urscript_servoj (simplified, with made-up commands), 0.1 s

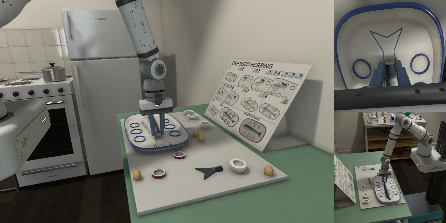R joints -20 47 114 -1 19 113, 508 165 43, 1 0 -100, -100 4 -1, 22. Torso joints 590. Camera 350 -506 327, 27 92 -29, 95 -29 -4
servoj([-0.3537, 0.8241, 1.9845, -0.0115, 0.3270, 1.9756])
rq_move(203)
set_torso([0.590])

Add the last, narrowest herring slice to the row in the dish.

servoj([-0.3564, 0.8443, 1.9762, 0.0052, 0.3115, 1.9586])
rq_move(205)
